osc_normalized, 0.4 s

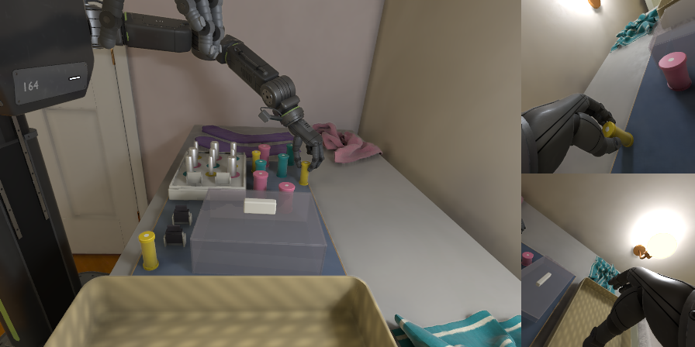R 502 -298 1134, 0 0 -100, 100 0 0, 81, tips 13 -10 103, 18 89 104, 3 90 105, -11 90 102, -24 88 86. L 671 127 842, 4 -2 -100, -91 42 -4, 19, tips 13 -23 105, 20 -54 105, 5 -54 105, -8 -34 55, -18 -33 50. Base. Camera 630 -569 1143, -10 90 -43, 99 13 5

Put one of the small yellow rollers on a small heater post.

[0.000, 0.000, 0.000, 0.000, 0.000, 0.000, -1.00, 0.000, 0.000, 0.000, 0.000, 0.000, 0.000, 0.000, 0.000, 0.000, 0.000, 0.000, 0.000, 0.000, 0.000, 0.000, -0.004, 0.003, 0.047, 0.000, 0.000, 0.000, 0.99, 0.000, -0.035, -0.010, 0.002, 0.018, -0.003, 0.000, 0.020, 0.000, 0.000, 0.000, 0.000, 0.000, 0.000, 0.000, 0.000, 0.000, 0.000]
